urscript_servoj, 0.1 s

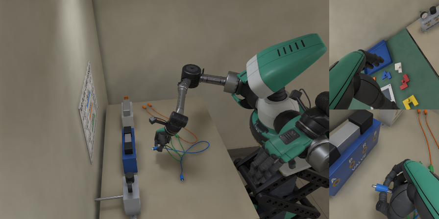R joints 113 30 -100 100 -109 100 -16, 575 -110 65, 34 22 -91, 4 -97 -22, 3, tips 18 34 106, 18 59 108, 6 44 64, -10 42 56, -22 41 51. L joints 16 93 58 110 100 -111 24, 357 402 378, 0 0 -100, -100 0 0, 96, tips 15 12 123, 21 -106 124, 4 -106 125, -13 -107 122, -28 -104 102. Torso joints 154. Base. Camera 752 881 939, -18 -82 -54, -97 23 -3
servoj([1.9775, 0.5302, -1.7540, 1.7486, -1.9011, 1.7375, -0.2734]) # right
rq_move(247) # right
set_thumb([0.018, 0.034, 0.106]) # right
set_index([0.018, 0.059, 0.108]) # right
set_middle([0.006, 0.044, 0.064]) # right
set_ring([-0.010, 0.042, 0.056]) # right
set_little([-0.022, 0.041, 0.051]) # right
servoj([0.2827, 1.6150, 1.0165, 1.9163, 1.7519, -1.9380, 0.4118]) # left
rq_move(0) # left
set_thumb([0.015, 0.012, 0.123]) # left
set_index([0.021, -0.106, 0.124]) # left
set_middle([0.004, -0.106, 0.125]) # left
set_ring([-0.013, -0.107, 0.122]) # left
set_little([-0.028, -0.104, 0.102]) # left
set_torso([0.154])
set_base([0.000, 0.000, 0.0000])

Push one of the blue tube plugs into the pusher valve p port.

servoj([1.9397, 0.5107, -1.7634, 1.6362, -1.9141, 1.7129, -0.2423]) # right
rq_move(255) # right
set_thumb([0.018, 0.038, 0.103]) # right
set_index([0.019, 0.053, 0.105]) # right
set_middle([0.006, 0.045, 0.063]) # right
set_little([-0.021, 0.041, 0.051]) # right
set_base([0.000, 0.000, 0.0005])
